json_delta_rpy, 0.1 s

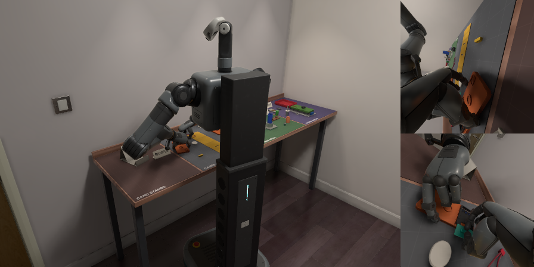R 456 32 20, 2 2 -100, 32 95 3, 0, tips 17 35 108, 24 53 109, 6 45 65, -13 42 58. L 393 87 18, 56 -17 -81, 19 98 -7, 48, tips 16 -3 124, 28 -90 125, 6 -45 64, -13 -42 57. Base. Camera -1011 665 793, 81 -41 -41, -46 -89 -1

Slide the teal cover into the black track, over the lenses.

{"right": {"position": {"x": 0.5, "y": 2.8, "z": -0.5}, "rotation": {"roll": -0.7, "pitch": 0.2, "yaw": 0.1}}, "left": {"grip": 0.35}}
